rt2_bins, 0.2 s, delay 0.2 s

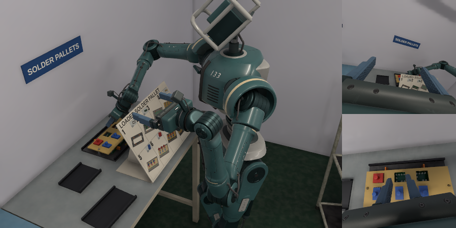R 530 -289 107, 51 -31 -80, -52 -85 -1, 33. L 409 276 512, 60 -80 -7, -79 -60 10, 110. Base. Camera 536 1130 1041, -18 -82 -55, -97 24 -4

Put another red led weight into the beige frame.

0 100 100 129 130 133 139 179 128 128 128 128 128 128 0 128 128 128
